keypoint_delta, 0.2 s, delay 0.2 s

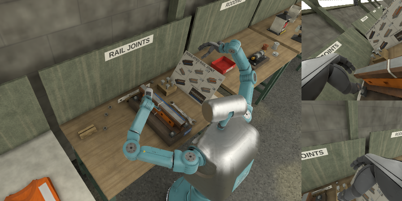R 415 847 1238, -70 71 -1, -2 0 100, 83, tips 15 -2 124, 24 96 125, 6 96 125. L 68 1091 1032, -7 87 49, -10 48 -87, 42, tips 15 -18 125, 24 -75 125, 6 -75 125. Base. Camera 1329, 6 74 67, 100 -8 0

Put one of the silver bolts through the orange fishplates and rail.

R501501502499499499499500499t500500500m500500500 L501500501499503497500499505t500501500i500501500m500500500 B513395497
